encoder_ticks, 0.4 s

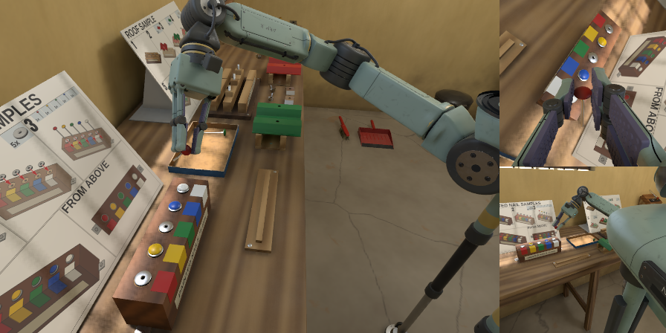R joints 31 100 -71 78 -47 85 -90, 730 250 176, -23 67 -71, 62 66 42, 19. Torso joints 576. Base. Camera 438 604 479, 34 -71 -62, -90 -44 1
2396,3185,1245,2940,1518,3010,1025,19,576,0,0,2048

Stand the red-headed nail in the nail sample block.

2380,3151,1219,3100,1506,2689,1350,0,576,0,0,2048
